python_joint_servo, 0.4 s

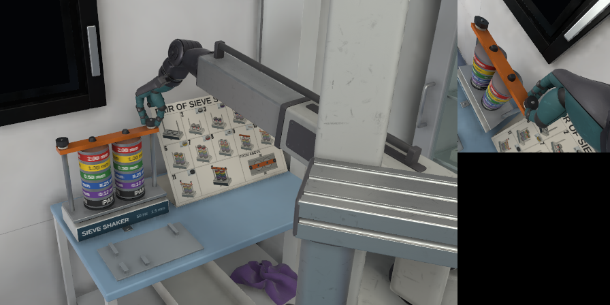R joints -56 97 264 14 -62 -23, 477 725 271, 0 0 -100, 23 97 0, 23, tips 13 28 122, 24 65 123, 7 67 123, -8 29 72, -16 30 62. Torso joints 679. Base. Camera -677 154 814, 86 26 -45, 30 -96 2
arm.servo_j([-0.972, 1.696, 0.264, 0.243, -1.090, -0.409])
arm.gripper.move(0.023)
arm.move_thumb(0.013, 0.028, 0.122)
arm.move_index(0.024, 0.065, 0.123)
arm.move_middle(0.007, 0.067, 0.123)
arm.move_ring(-0.008, 0.029, 0.072)
arm.move_little(-0.016, 0.030, 0.062)
torso.move(0.679)
base.move(0.000, 0.000, 0.000)

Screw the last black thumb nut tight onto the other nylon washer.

arm.servo_j([-1.017, 1.698, 0.253, 0.004, -1.045, -0.008])
arm.gripper.move(0.008)
arm.move_thumb(0.020, 0.058, 0.108)
arm.move_index(0.021, 0.048, 0.118)
arm.move_middle(0.005, 0.049, 0.116)
arm.move_ring(-0.008, 0.028, 0.066)
arm.move_little(-0.016, 0.031, 0.058)
